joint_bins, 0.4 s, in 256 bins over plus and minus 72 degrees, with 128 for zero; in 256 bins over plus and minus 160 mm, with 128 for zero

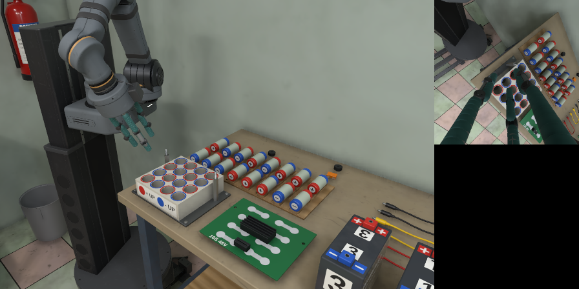R joints -1 80 16 115 -12 86 -98, 319 -180 148, 14 42 -90, 18 88 44, 47. Torso joints 752. Base. Camera 816 -867 563, -33 82 -46, 93 37 0

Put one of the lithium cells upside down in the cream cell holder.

111 131 134 147 151 112 140 93 128 128 128 128
